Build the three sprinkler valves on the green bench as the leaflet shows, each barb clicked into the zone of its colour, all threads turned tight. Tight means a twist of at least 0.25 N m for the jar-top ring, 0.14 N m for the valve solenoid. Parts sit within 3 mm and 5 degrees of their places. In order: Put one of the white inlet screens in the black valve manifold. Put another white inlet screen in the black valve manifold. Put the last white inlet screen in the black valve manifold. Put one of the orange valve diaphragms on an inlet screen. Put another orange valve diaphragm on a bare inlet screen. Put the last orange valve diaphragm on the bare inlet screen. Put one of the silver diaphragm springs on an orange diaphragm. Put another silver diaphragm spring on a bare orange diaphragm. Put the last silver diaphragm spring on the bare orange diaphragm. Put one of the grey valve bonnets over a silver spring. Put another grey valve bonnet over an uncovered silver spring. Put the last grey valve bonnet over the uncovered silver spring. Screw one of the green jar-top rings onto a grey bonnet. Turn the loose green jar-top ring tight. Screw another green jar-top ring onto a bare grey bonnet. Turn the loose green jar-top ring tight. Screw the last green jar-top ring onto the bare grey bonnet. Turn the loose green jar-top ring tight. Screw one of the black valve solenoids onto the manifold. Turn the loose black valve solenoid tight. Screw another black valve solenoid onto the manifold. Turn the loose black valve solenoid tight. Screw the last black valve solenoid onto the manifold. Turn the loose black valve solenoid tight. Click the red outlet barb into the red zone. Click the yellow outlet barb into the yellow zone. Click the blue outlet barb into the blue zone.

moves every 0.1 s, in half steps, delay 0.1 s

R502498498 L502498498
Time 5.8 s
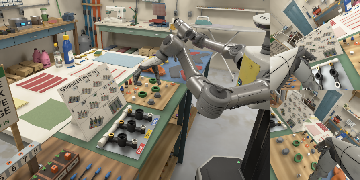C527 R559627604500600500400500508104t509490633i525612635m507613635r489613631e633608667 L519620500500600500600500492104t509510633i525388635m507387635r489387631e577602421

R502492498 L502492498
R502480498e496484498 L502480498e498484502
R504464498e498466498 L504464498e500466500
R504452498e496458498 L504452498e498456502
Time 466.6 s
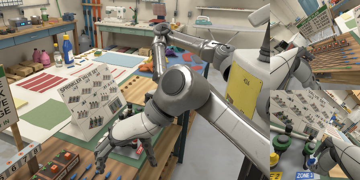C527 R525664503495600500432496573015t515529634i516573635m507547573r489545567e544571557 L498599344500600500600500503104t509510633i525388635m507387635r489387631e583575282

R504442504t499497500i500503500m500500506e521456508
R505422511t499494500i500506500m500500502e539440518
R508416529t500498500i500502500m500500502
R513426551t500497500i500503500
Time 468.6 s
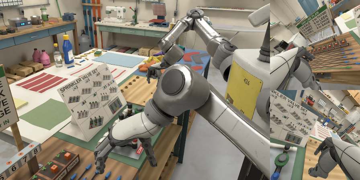C527 R530635528495600500432496573030t513518634i516583636m507547580r489544572e592554579 L498599344500600500600500503104t509510633i525388635m507387635r489387631e583575282

hold
hold
hold
hold
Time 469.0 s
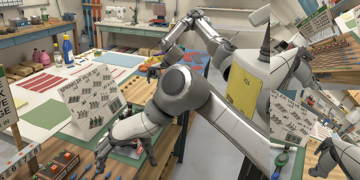C527 R530635528495600500432496573030t513518634i516583636m507547580r489544572e592554579 L498599344500600500600500503104t509510633i525388635m507387635r489387631e583575282

done
